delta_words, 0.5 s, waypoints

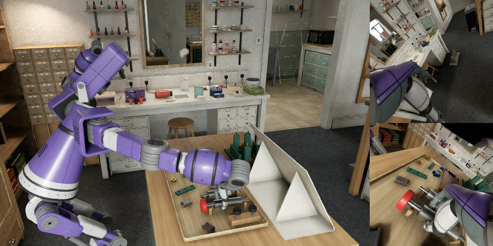R 123 678 856, 0 100 0, -22 0 98, 24, tips 15 27 124, 23 66 126, 5 66 126, -10 42 56. L -431 375 1691, 0 100 0, -56 0 -83, 96, tips 15 12 123, 21 -106 124, 4 -106 125, -13 -107 122. Base. Camera 1580, -1 37 93, 100 2 0

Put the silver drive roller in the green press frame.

R up 50 tipright 1 close 15t505540481i497477492m500477489r500500500 L left 2 away 1 B500500500
